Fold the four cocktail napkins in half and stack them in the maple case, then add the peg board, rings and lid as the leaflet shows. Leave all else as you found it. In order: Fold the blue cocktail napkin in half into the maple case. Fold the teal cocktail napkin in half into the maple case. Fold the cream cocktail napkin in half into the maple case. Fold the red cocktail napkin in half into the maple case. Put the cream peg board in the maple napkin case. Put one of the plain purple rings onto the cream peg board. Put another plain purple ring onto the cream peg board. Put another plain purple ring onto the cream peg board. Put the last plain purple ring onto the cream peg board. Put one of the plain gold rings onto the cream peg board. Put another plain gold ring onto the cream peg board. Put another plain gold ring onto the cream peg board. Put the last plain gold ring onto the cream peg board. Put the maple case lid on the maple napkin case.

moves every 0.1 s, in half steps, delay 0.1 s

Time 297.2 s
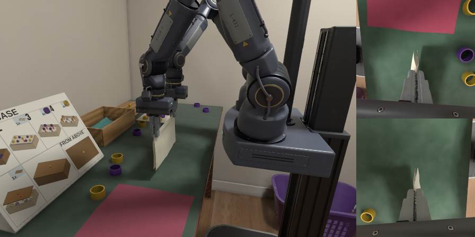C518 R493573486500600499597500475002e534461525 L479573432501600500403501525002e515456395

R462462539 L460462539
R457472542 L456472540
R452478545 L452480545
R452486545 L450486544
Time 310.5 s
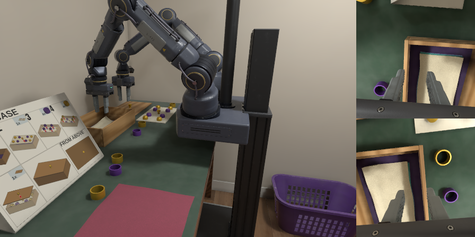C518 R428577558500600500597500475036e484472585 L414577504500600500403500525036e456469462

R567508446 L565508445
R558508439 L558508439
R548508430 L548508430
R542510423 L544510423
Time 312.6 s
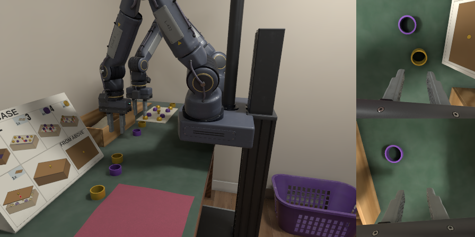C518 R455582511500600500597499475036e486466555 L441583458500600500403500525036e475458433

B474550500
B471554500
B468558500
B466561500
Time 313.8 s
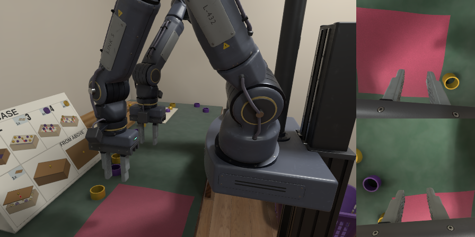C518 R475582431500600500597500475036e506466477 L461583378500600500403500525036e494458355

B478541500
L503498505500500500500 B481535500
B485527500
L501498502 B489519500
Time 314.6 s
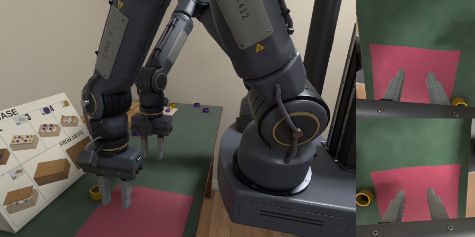C518 R480582410500600500597500475036e512466453 L466583357500600501403500525036e500458330

hold
hold
hold
hold
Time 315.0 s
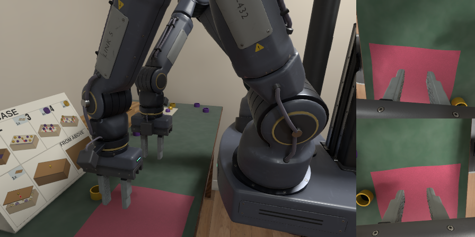C518 R480582410500600500597500475036e512466452 L467583356500600501403500525036e500458330

R502512501 L502512501
R502530501 L502530499
R502554501 L502552499
R502568499 L502566499
R502576499 L503574497
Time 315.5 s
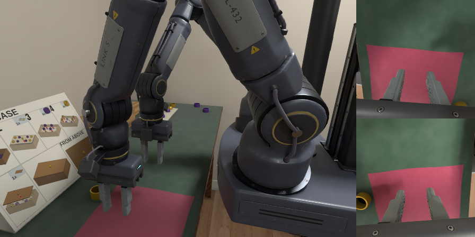C518 R480588410501600500597499475036e509469450 L467589356500600501403500525036e496461332

R502578499499500502500 L505576497
R502576501 L504576499498500501500
R500572500 L502572499
R502556501 L502556501
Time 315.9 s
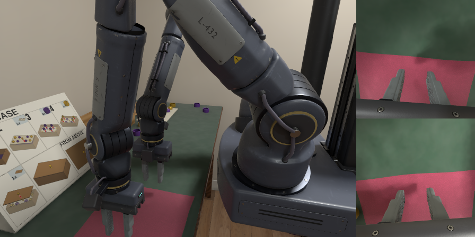C518 R480604409500600500597500475036e502478443 L467604355500600500403500525036e483471339

R502536501 L502534501
L502512501
hold
hold
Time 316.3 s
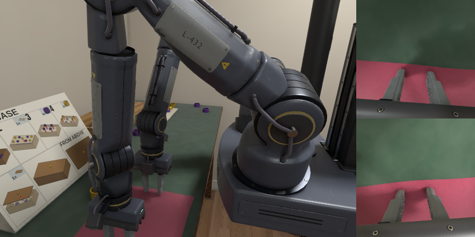C518 R480613409500600500597500475036e498484440 L467613355500600500403500525036e477478344

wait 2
R502500501
hold
R502502501 L502500501
R501504502 L502502501
R501504502 L502504501
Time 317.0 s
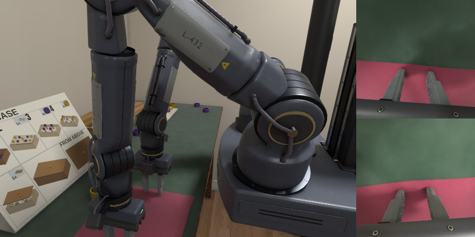C518 R480613409500600500597500475036e498484440 L467613355500600500403500525036e477478345

R502504501
R502502501 L502502501
R502502501 L502502501
R502504501 L504504501
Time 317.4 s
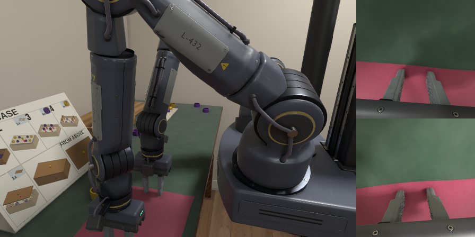C518 R480614409500600500597500475036e498485439 L467614355500600500403500525036e477478345

L504504501
R502502501
hold
L504502501
R502502501500500500494 L504502501500500500494
hold
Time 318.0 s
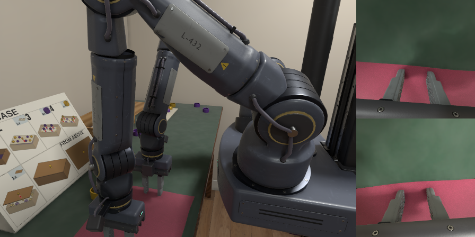C518 R480614409500600500597500475036e498485439 L467614355500600499403500525036e477478345

hold
hold
R504504501
hold
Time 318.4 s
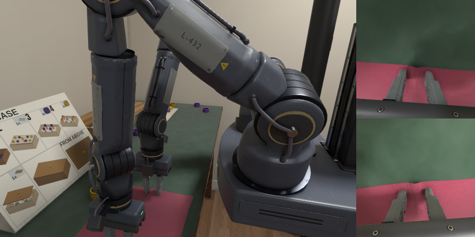C518 R480614409500600500597500475030e498485439 L467614355500600499403500525030e477478346

R504502501500500500495 L502502501500500500495
hold
hold
hold
R502504501500500500495 L502502501500500500495
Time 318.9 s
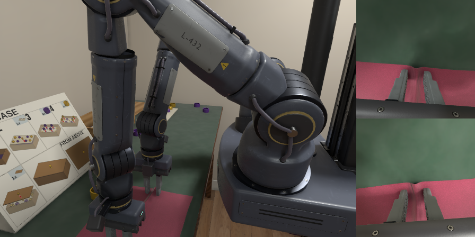C518 R480614409500600500597500475025e498485439 L467614355500600499403500525025e477478346

hold
R502502501
hold
R502502501500500500495 L502504501500500500495
hold
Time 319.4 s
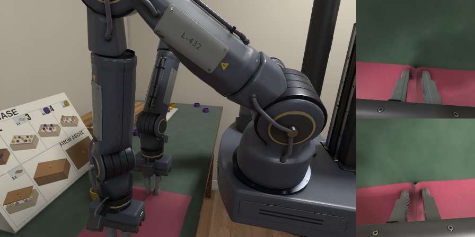C518 R480614409500600500597500475021e498485439 L467614355500600499403500525021e477478345

L504502501
hold
R504504501500500500494 L502502501502500501494
hold
R504502501
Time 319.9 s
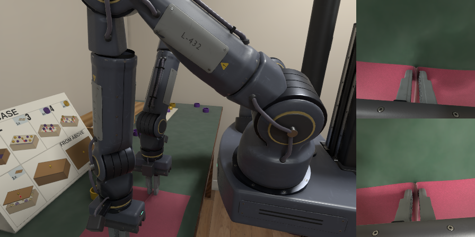C518 R480614409500600500597500475010e498485439 L467614355500600500403500525010e477478345

hold
R501504502498500499497 L502502501500500500497
hold
R501502502500500500503 L501502502500500500503
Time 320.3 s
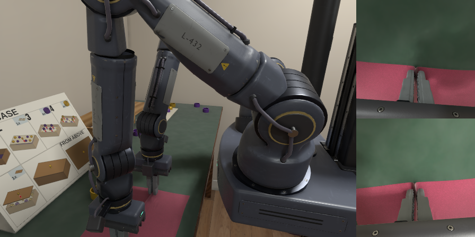C518 R480614409500600500597500475005e498485439 L467614355500600500403500525005e477478345

hold
R504504501500500500495 L502504501500502500495
hold
L502502501500500500500
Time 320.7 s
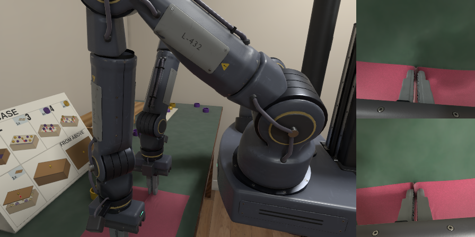C518 R480614409500600500597500475005e498485439 L467614355500600500403500525005e477478345

R501502502
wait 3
R501504502
hold
hold
R501492502 L502490501
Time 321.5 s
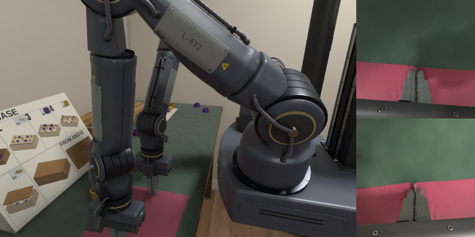C518 R480614409500600500597500475002e498485440 L467614355500600500403500525002e477478345

R501476502 L502476501
R504454501 L503454503
R504440501 L503440503
R502432501 L504432501
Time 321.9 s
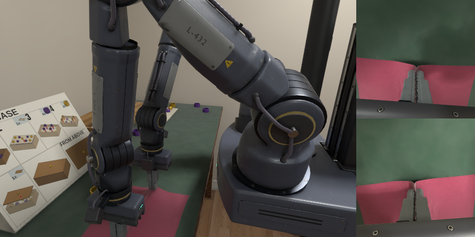C518 R480608409500600500597500475002e500482441 L467608355500600500403500525002e480475342

R502432501 L502432501
R502432501 L501432502
R501432502501500502500 L501432502
R501430502 L499430502
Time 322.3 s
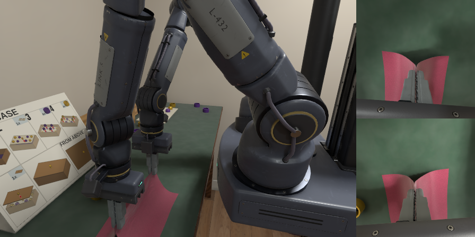C518 R480594409500600500597500475002e505473447 L467594355500600500403500525002e490465335

R501432504500500500500 L497432503
R495436509 L495436509
R489440516 L491440518
R487444525 L484444527
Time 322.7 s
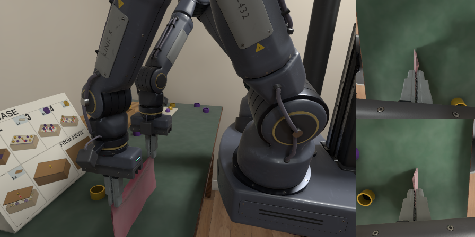C518 R479581410500600500597500475002e512466452 L466581356500600500403500525002e501458330

R483448533 L480448534
R479452538 L477450539
R478454542 L476454543
R477458545 L474460547
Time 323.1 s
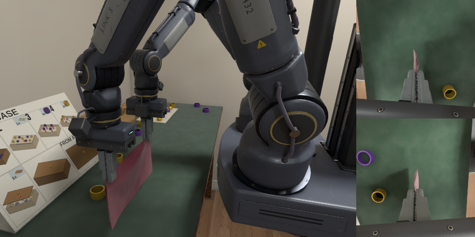C518 R475570417500600500597500475002e517462459 L461570363500600500403500525002e505455330

R474464547 L474466549
R471474552 L471474552
R468484554 L469484552
R465488557 L466488555
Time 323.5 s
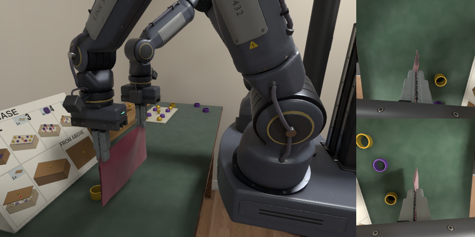C518 R469564427500600500597500475002e521460466 L455564373500600500403500525002e503455334

R465490557 L465490557
R465490557 L465490557
R465492557 L465492557
R465492557 L465492557
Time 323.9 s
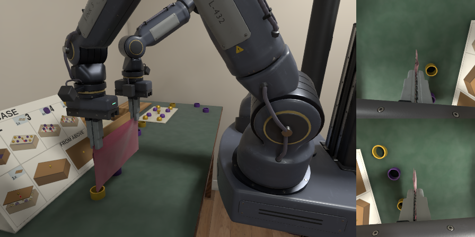C518 R462562439500600500597500475002e521462471 L448562385500600500403500525002e497458340

R466492555 L466492555
R469492552 L469492552
R474492542 L473494544
R483494533 L481494532
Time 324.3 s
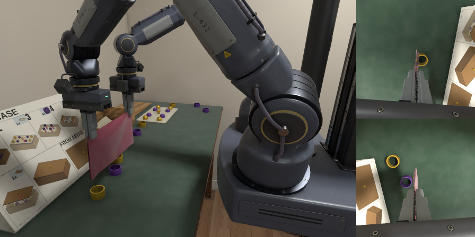C518 R455561450500600500597500475002e519464475 L441561396500600500403500525002e490463348

R488494522 L488496522
L495496509
R499498502
hold
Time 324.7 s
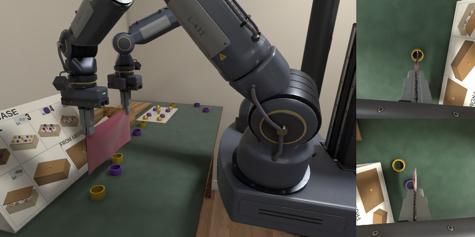C518 R452560453500600500597500475002e519466477 L438560400500600500403500525002e488465351

hold
hold
B502497500
B505491500
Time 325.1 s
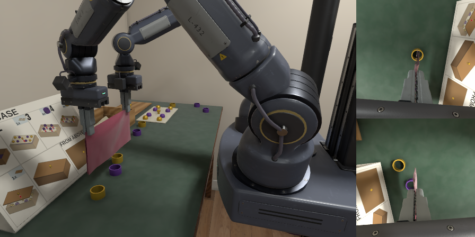C518 R452560453500600500597500475002e519466477 L438560400500600500403500525002e488465351

B510483500
B514475500
B519466500
B523459500
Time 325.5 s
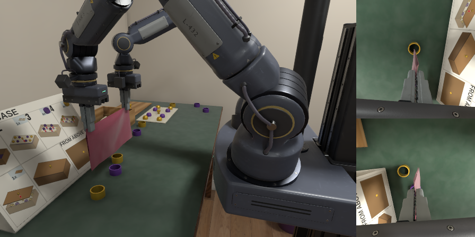C518 R450560462500600500597500475002e517466484 L436560408500600500403500525002e486465358

B526453500
B530447500
B532443500
B535439500
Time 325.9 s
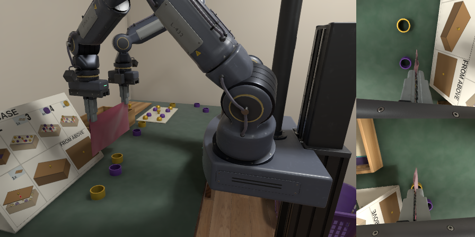C518 R444560484500600500597500475002e511466504 L430560430500600500403500525002e481465378

B536436501
B536436500
B537435500
B535437500
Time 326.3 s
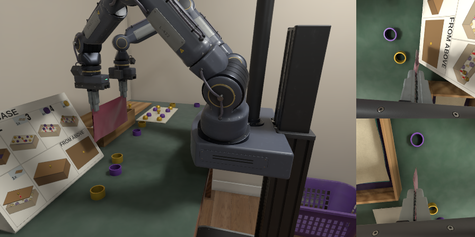C518 R436560513500600500597500475002e504466533 L422560459500600500403500525002e473465407

B535438500
L502500501 B532443500
B530447500
B526453500
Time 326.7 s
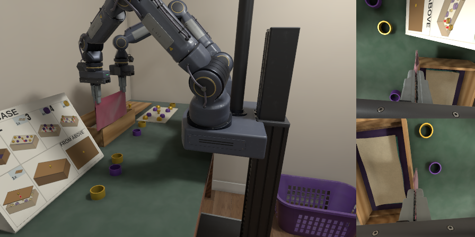C518 R429560540500600500597500475002e497466560 L415560486500600500403500525002e466465434

B522460500
B518467500
B515474500
B510483500
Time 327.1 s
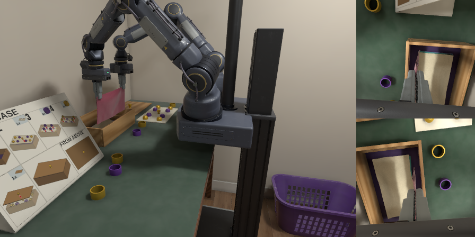C518 R425560557500600500597500475002e492466579 L411560504500600500403500525002e461464453

B505492500
hold
hold
hold
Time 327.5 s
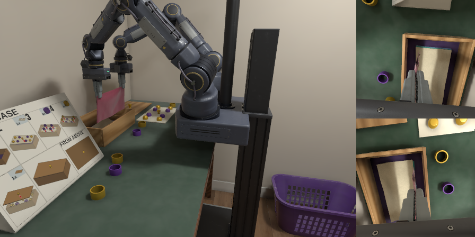C518 R424560561500600500597500475002e490466585 L410560507500600500403500525002e459465459

hold
hold
hold
hold
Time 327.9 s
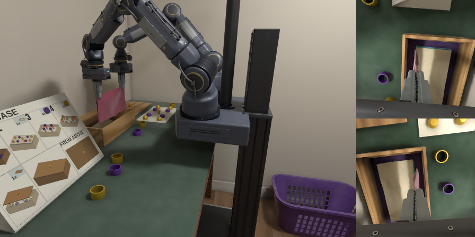C518 R424560561500600500597500475002e490466584 L410560507500600500403500525002e459465459

hold
hold
hold
hold
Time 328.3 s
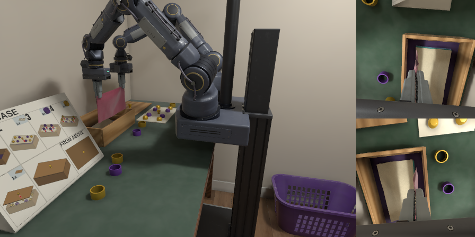C518 R424560561500600500597500475002e490466584 L410560507500600500403500525002e459465459

hold
R502504501 L504504501
R504512501 L504512501
R506522502 L506522502
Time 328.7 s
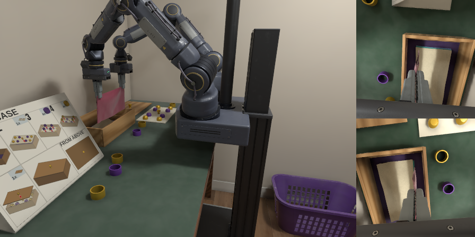C518 R424561561500600500597500475002e490466584 L410561507500600500403500525002e459465459

R506530502 L508528500
R505534504 L510532501
R507532504 L508532500
R508532502 L510532501
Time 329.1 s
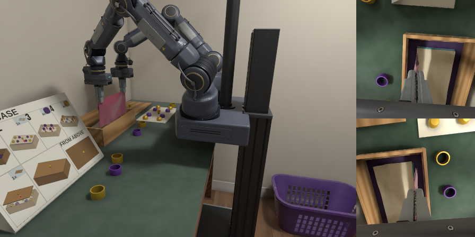C518 R424567562500600500597500475002e488468585 L411567508500600500403500525002e458466460

R508532500 L510532501
R511532499 L511530499
R511532497 L511532497
R511532497 L511532497
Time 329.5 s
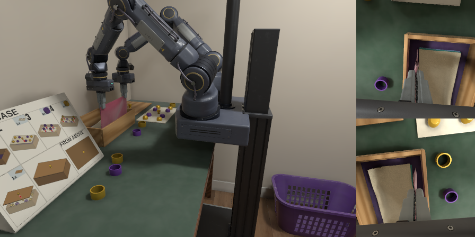C518 R426574562500600500597500475002e486470585 L413574508500600500403500525002e456468461

R509532498 L509532498
R502528501 L502530499
R496526501 L496526501
R484522504 L484522504
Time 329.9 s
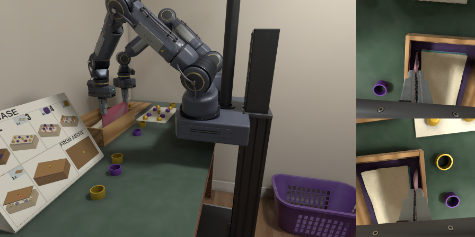C518 R427580561500600500597500475002e484472585 L413580508500600500403500525002e454471462

R476516506 L476516506
R473514507 L471514507
R473514507 L473514507
R473514507 L473516507
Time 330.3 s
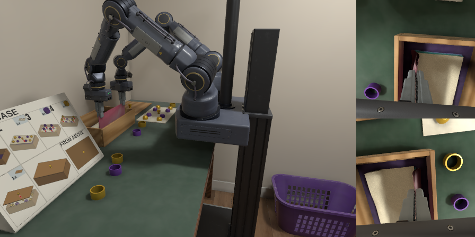C518 R422584563500600500597500475002e480476585 L408584509500600500403500525002e450475464

R473516507 L473516507
R473516507 L473516507
R473518507 L475518508
R473516507 L475516508
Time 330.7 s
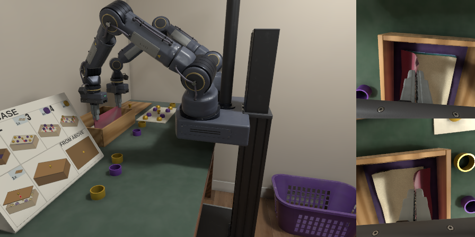C518 R416588564500600500597500475002e476482584 L402588510500600500403500525002e447480466

R475518508 L473518507
R475518508 L476518506
R476520506 L476520506
R478522506 L476520506
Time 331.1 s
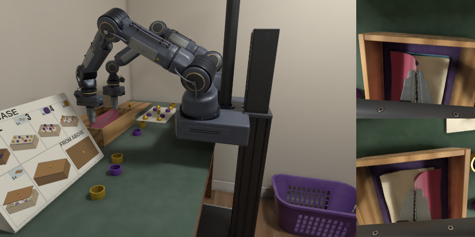C518 R410592566500600500597500475002e473487584 L397592512500600500403500525002e444486469

R478522506 L478522506
R478522506 L478522506
R478522504 L478524506
R478522504 L479524507
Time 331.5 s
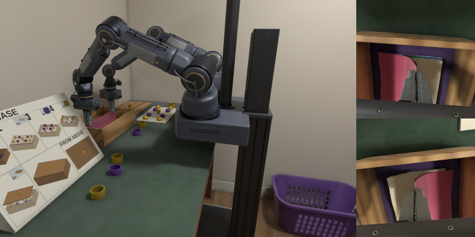C518 R405597567500600500597500475002e469494583 L392597513500600500403500525002e441492471

R479522507 L480524505
R482520505 L480524505
R482516505 L482524505
R482514503 L484522504
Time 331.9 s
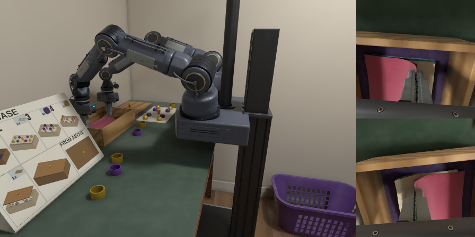C518 R400601568500600500597500475002e466500582 L387602515500600500403500525002e439499473

R484512504 L484518504
R489510503 L489514503
R493506502 L493508502
R498502501
